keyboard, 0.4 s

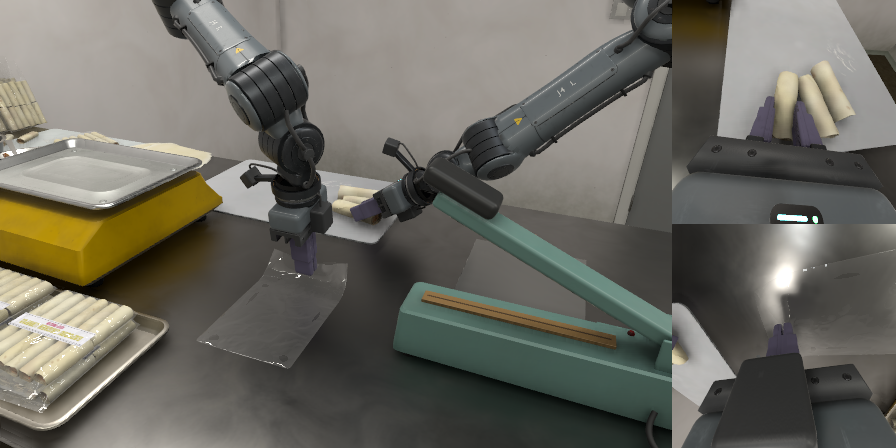R -43 400 688, 7 98 16, -40 17 -90, 2. L 58 406 908, -67 54 51, 61 0 80, 28. Base. Camera 433, 0 43 90, 100 -1 0

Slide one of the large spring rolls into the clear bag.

R> i1 x2 L> r7 x3
